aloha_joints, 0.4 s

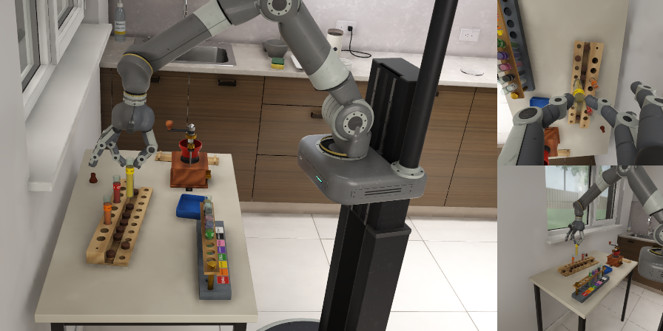R joints 7 31 -8 95 -10 58 -16, 637 -142 271, 7 -2 -100, 95 -29 7, 17, tips 0 -22 175, 30 95 176, 0 18 177, -30 97 175. Torso joints 872. Base. Camera 887 1380 1059, -33 -83 -45, -94 33 9
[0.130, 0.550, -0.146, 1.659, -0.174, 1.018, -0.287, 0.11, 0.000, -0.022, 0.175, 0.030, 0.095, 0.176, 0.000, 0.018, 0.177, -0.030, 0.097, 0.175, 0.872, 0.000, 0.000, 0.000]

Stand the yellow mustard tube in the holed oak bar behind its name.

[-0.012, 0.425, -0.134, 1.904, -0.164, 0.870, -0.110, 0.02, 0.000, -0.011, 0.171, 0.030, 0.094, 0.176, 0.000, 0.003, 0.171, -0.030, 0.095, 0.176, 0.872, 0.000, 0.000, 0.000]
